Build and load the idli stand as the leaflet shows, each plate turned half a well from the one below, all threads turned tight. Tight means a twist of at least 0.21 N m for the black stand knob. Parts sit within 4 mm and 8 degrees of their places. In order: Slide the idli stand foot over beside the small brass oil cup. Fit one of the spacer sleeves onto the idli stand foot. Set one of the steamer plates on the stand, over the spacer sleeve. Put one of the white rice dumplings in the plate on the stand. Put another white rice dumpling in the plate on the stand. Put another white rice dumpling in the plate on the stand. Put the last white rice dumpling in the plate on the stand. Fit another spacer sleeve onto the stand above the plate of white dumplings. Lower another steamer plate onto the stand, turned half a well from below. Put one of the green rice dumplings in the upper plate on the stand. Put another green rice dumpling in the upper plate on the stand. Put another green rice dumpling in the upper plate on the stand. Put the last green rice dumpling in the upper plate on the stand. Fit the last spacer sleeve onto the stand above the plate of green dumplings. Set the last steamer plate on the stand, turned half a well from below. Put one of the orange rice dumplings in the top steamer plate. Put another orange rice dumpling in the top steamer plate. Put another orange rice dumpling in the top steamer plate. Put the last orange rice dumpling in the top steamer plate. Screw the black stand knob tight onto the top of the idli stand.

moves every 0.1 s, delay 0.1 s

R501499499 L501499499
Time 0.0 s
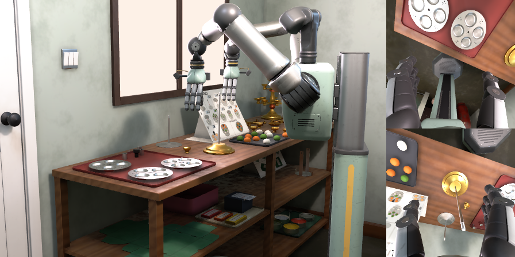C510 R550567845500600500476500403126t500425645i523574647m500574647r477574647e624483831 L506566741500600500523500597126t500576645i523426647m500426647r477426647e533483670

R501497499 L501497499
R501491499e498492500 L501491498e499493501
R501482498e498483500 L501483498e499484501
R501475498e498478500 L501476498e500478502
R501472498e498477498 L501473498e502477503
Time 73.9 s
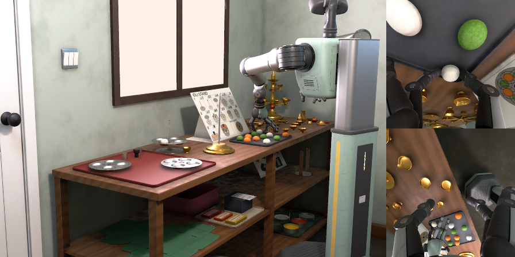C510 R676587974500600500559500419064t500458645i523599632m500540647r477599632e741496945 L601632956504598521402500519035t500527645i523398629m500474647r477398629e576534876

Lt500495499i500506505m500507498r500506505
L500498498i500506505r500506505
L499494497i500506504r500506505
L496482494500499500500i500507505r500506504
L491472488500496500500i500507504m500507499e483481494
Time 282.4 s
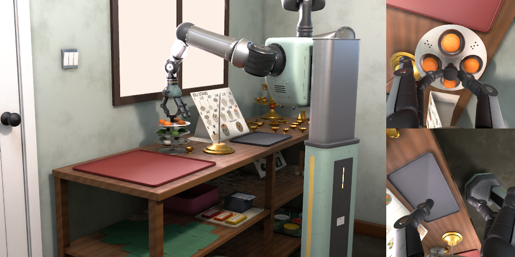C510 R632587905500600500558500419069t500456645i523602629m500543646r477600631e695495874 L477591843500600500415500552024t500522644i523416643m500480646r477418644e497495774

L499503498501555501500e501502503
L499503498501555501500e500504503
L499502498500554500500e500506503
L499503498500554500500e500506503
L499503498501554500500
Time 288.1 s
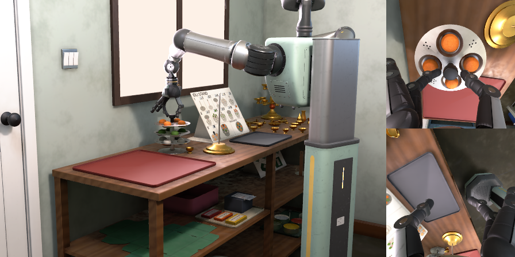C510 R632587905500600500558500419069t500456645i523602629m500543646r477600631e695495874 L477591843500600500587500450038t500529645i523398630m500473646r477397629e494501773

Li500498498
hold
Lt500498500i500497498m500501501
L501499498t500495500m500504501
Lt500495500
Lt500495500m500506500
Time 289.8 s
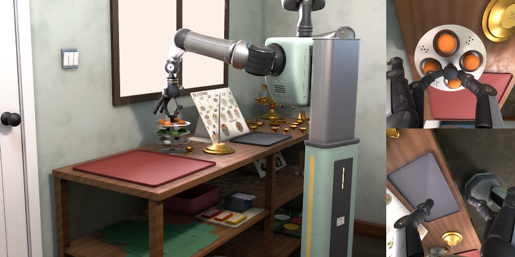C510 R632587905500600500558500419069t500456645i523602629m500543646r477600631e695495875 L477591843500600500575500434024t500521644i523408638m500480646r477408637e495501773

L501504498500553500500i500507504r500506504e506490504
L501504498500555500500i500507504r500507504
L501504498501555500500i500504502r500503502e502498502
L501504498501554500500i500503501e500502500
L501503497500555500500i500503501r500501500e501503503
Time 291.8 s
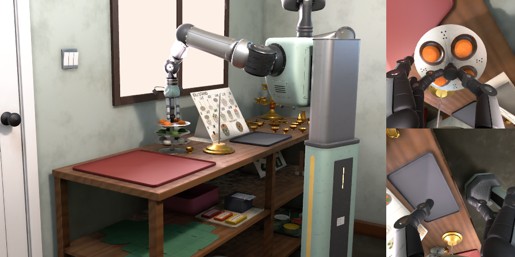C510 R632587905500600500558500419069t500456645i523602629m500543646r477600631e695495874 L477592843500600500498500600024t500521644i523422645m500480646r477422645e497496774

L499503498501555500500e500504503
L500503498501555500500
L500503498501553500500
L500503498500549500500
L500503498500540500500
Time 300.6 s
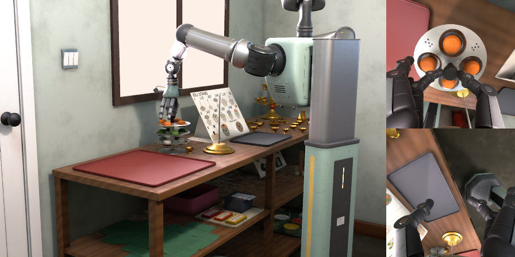C510 R632587905500600500558500419069t500456645i523602629m500543646r477600631e695495874 L477592843500600500547500588024t500521644i523423645m500480646r477415643e496496774

L500503498500552500500
L500503498500548500500
L500502498500541500500
L500502498500531500500
L500503498500517500500
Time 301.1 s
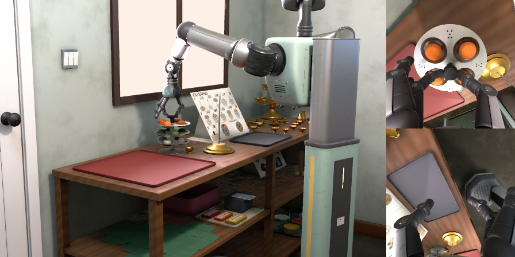C510 R632587905500600500558500419069t500456645i523602629m500543646r477600631e695495875 L477592843500600500597500523024t500521644i523423645m500480646r477415643e498494775

hold
hold
L500501498500501500500t500485494m500523491r500499499
L500499498t500495499m500508498r500499500
L500499498t500501500m500500501r500499500
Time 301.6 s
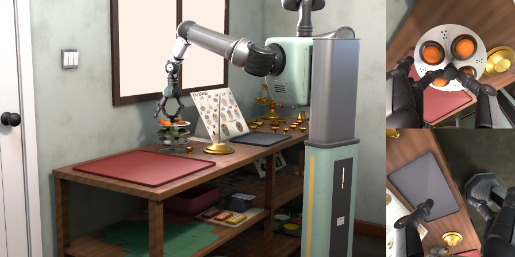C510 R632587905500600500558500419069t500456645i523602629m500543646r477600631e695495875 L477592843500600500599500513025t500521644i523423645m500479646r477415642e498492775

L500499498m500499500r500501500
L500499498
L500499498500498500500t500500499m500500499r500499500
L500499498500486500500t500503500i500498499m500498500r500495497
L500499498500473500500t500505500m500496500r500496497
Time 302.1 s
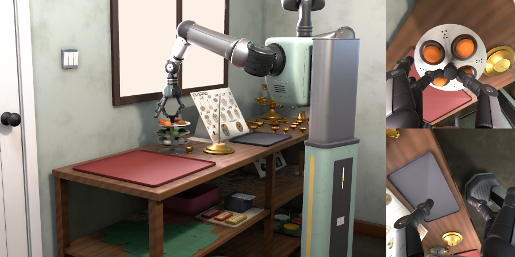C510 R632587905500600500558500419069t500456645i523602629m500543646r477600631e695495874 L477592843500600499599500517029t500523644i523423645m500477646r477417644e498492775

L500500499500460499500r500498499
L500500499500451499500i500492496m500498500r500494496
L500500498500447500500i500488493m500499500r500490493
L500499498500447500500i500483490r500493495
L500499498500446500500r500488490
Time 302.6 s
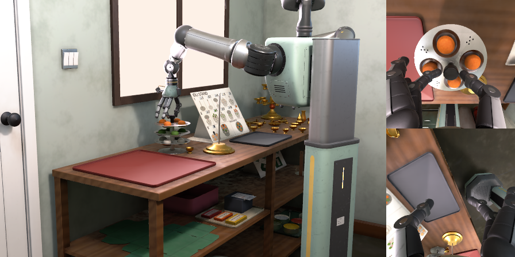C510 R631587905500600500558500419069t500456645i523602629m500543646r477600631e695495874 L477592843500600500554500584037t500528645i523413640m500474646r477410639e496497773

L500499498500447500500i500491494r500489491e500506503
L500500498499447500500i500493494
L501499498499447499500e502502504
L501499498500445499500i500496497r500495495e501501503
L501499499500447500500r500497498e502500503
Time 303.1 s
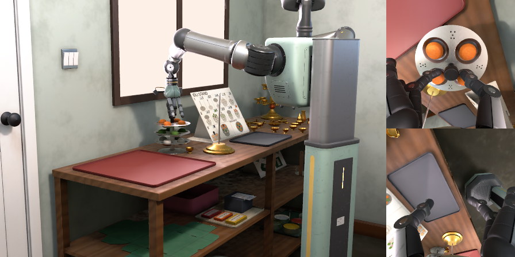C510 R631587905500600500558500419069t500456645i523602629m500543646r477600631e695495874 L477592842501600500458500591037t500528645i523399630m500474646r477402633e494501773

L501500498499447500500e502500502
L501499498499446500500r500496496e502501503
L500499498500446500500e502499504
L500500498500447500500
L501499499500446499500e501503503
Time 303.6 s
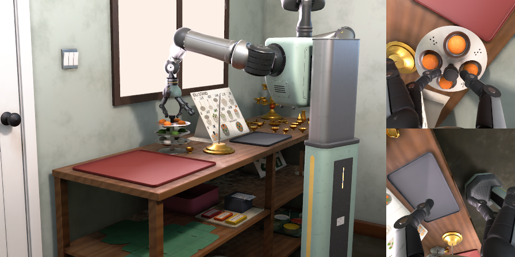C510 R632587905500600500558500419069t500456645i523602629m500543646r477600631e695495874 L477592842500600500401500513037t500528645i523397629m500474646r477398630e495500773

L501500498500446499500e502502505
L501499499499446500500e503500504
L501499499499446500500e503499504
L500499499500447500500
L500499499500447500500e501503503
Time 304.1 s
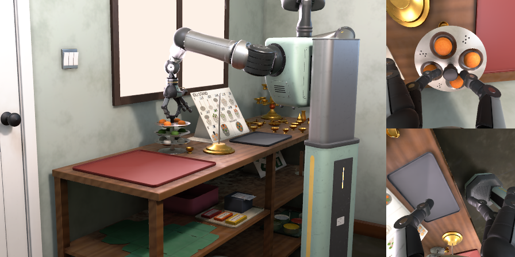C510 R632587905500600500558500419069t500456645i523602629m500543646r477600631e695495874 L477592843500600500436500423037t500528645i523397629m500474646r477397629e495500773

L500500498500447499500e501503503
L501499499500446499500e503499505
L500500499500446500500e502501504
L500499499500447500500e502501504
L500499498500448499500e501502503
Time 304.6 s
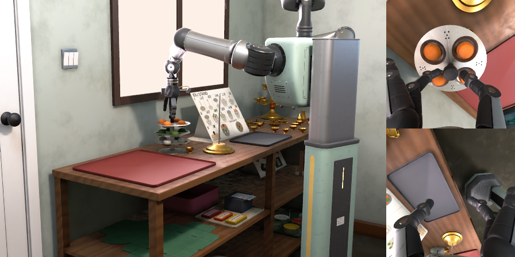C510 R632587905500600500558500419069t500456645i523602629m500543646r477600631e695495874 L477592843500600500530500405037t500528645i523397629m500474646r477397629e495500773

L500499498500452500500e502501505
L500500498500461500500
L501499499500471500500
L500499499500484500500
hold
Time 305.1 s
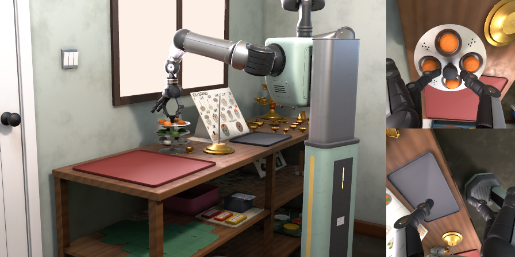C510 R631587905500600500558500419069t500456645i523602629m500543646r477600631e695495874 L477592843500600500586500449037t500528645i523397629m500474646r477397629e494501773

hold
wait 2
Lt500497500m500503500
Lt500496500m500504500
L500499499t500496500m500504500
Lt500496500m500504500
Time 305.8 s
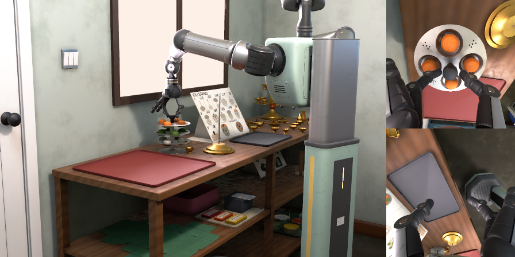C510 R632587905500600500558500419069t500456645i523602629m500543646r477600631e695495874 L477592843500600500587500450033t500526645i523397629m500476646r477397629e494502773

Lt500496500m500504500
Lt500496500m500504500
Lt500495499m500508498r500501501
Lt500485494i500503502m500525489r500504503
Lt500475488i500506505m500539478r500506505
Lt500472486i500506505m500541475r500506505
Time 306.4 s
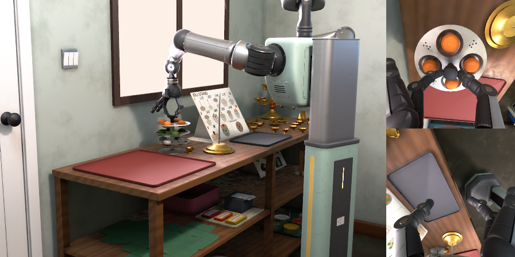C510 R631587905500600500558500419069t500456645i523602629m500543646r477600631e695495874 L477592843500600500587500450025t500522644i523400631m500480646r477400631e494502773

Lt500472486i500506505m500541476r500506505
L500499498t500472487i500506505r500506505
L500500498i500507505r500507505
Li500507505r500507504
Li500504503r500507504
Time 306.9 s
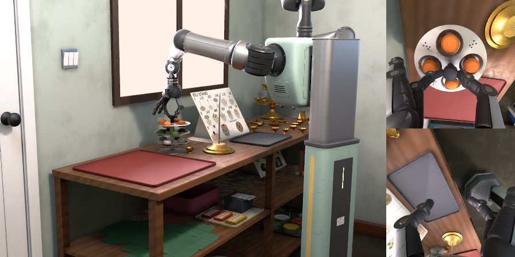C510 R632587905500600500558500419069t500456645i523602629m500543646r477600631e695495874 L477592843500600500587500450023t500521644i523409638m500480646r477409638e494502773

Li500504502r500507504
Li500501500r500507504
Lr500507504
L500501498i500504502r500506503
L500504498i500506503
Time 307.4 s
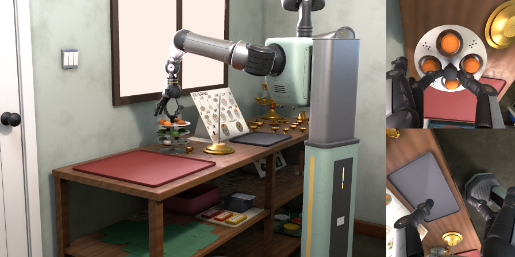C510 R632587905500600500558500419069t500456645i523602629m500543646r477600631e695495874 L477592843500600500587500450023t500521644i523413640m500480646r477419644e494502773

L500506498500507500500
L500507498500520500500i500505502e503500505
L500508498500535500500t500473487i500504502e504496505
L500508498500548500500e505494506
L500507498500554500500e505493505
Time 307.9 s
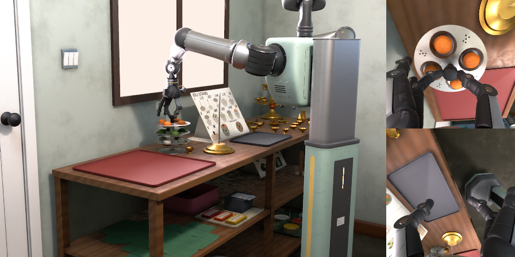C510 R632587905500600500558500419069t500456645i523602629m500543646r477600631e695495875 L477592843500600501563501423023t500521644i523420644m500480645r477422645e495500773

L500507498500556500500e504496505
L500507498500556500500e503500505
L500507498500557500500e501504503
L500507498500556500500e501503503
L500507498500556500500e501503503
